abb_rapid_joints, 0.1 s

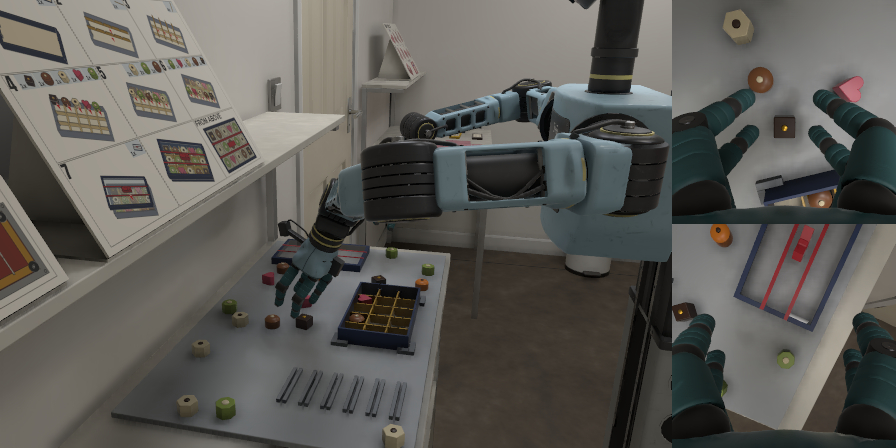R joints 106 86 -116 122 -101 56 -76, 462 -315 944, 38 18 -91, 42 -91 0, 112, tips 19 -66 131, 19 66 131, -19 66 131, -19 -66 131. L joints 91 27 -111 96 -116 57 -25, 547 54 885, 41 -10 -91, -25 -97 0, 48, tips 19 32 131, 19 -32 131, -19 -32 131, -19 32 131. Torso joints 710. Base. Camera 250 999 1364, 22 -92 -32, -97 -23 1
T_ROB_R: MoveAbsJ [105.6,85.9,-116.3,122.1,-100.7,55.8,-76.3], vmax, fine, tool0;
T_ROB_R: g_MoveTo 111.7;
T_ROB_R: Set_thumb [18.6,-65.9,131.1];
T_ROB_R: Set_index [18.6,65.9,131.1];
T_ROB_R: Set_middle [-18.6,65.8,131.2];
T_ROB_R: Set_ring [-18.6,-65.8,131.2];
T_ROB_L: MoveAbsJ [90.6,26.5,-110.5,95.6,-115.8,57.2,-24.5], vmax, fine, tool0;
T_ROB_L: g_MoveTo 47.6;
T_ROB_L: Set_thumb [18.7,31.8,131.0];
T_ROB_L: Set_index [18.6,-32.0,131.3];
T_ROB_L: Set_middle [-18.6,-31.7,130.9];
T_ROB_L: Set_ring [-18.6,31.7,131.0];
Set_torso [710.3];
Set_base [0.0,0.0,0.0];

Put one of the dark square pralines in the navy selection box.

T_ROB_R: Set_thumb [18.6,-65.8,131.2];
T_ROB_R: Set_index [18.6,65.7,131.2];
T_ROB_R: Set_middle [-18.6,65.7,131.2];
T_ROB_R: Set_ring [-18.6,-65.7,131.2];
T_ROB_L: MoveAbsJ [90.2,26.4,-110.8,95.4,-116.5,56.9,-24.2], vmax, fine, tool0;
T_ROB_L: g_MoveTo 46.1;
T_ROB_L: Set_thumb [18.7,29.3,131.0];
T_ROB_L: Set_index [18.6,-29.6,131.3];
T_ROB_L: Set_middle [-18.6,-29.3,130.9];
T_ROB_L: Set_ring [-18.6,29.4,131.0];
